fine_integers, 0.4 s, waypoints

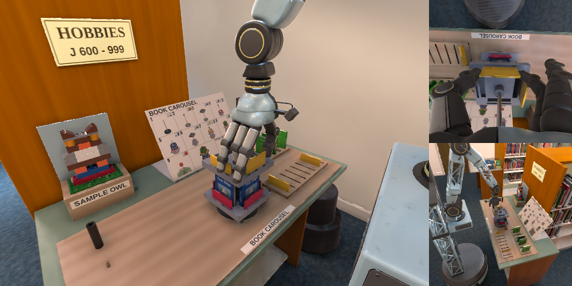R 441 17 214, -1 0 -100, 14 99 0, 78, tips 0 -53 176, 30 98 175, 0 48 178, -30 95 176. Camera 182 450 499, 62 -66 -43, -74 -67 -5
44123,1720,21400,-2159,-31273,-47,7791,0,-5273,17573,3034,9817,17546,0,4848,17793,-3034,9474,17602

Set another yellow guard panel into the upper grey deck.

44122,1722,20400,-2163,-31278,-49,6331,0,-3662,17390,3034,9806,17554,0,2425,17395,-3034,9529,17567
